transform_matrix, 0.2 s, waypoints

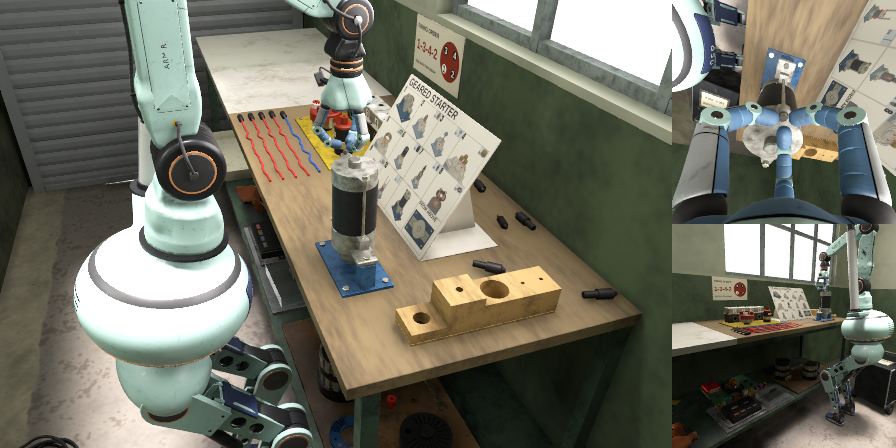R 266 12 1030, 0 -1 -100, 97 -23 1, 13, tips 0 -15 132, 13 7 132, -13 7 132. Base. Camera -69 -933 1509, 26 79 -55, 95 -31 0
matrix: 0.233 0.973 0.004 0.266 0.973 -0.233 -0.007 0.012 -0.006 0.005 -1.000 1.030; gripper: 0.013; thumb: 0.000 -0.015 0.132; index: 0.013 0.007 0.132; middle: -0.013 0.007 0.132
base: 0.000 0.000 0.000

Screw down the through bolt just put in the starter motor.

matrix: -0.268 0.963 -0.001 0.265 0.963 0.268 0.000 0.012 0.000 -0.001 -1.000 1.030; gripper: 0.014; thumb: 0.000 -0.015 0.133
